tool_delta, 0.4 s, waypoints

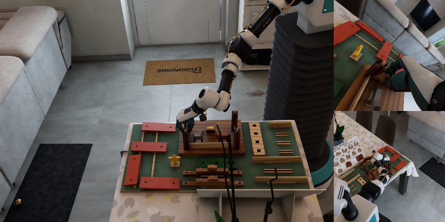R -12 1152 1157, 0 100 1, -99 0 13, 1, tips 16 37 125, 25 53 125, 6 54 125, -10 43 56, -22 41 51. Base. Camera 1254, -6 66 75, 100 9 0

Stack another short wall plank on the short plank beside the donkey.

R500500501500500500510t500494500i501507501m500506500r500500501l500499501 B500500500
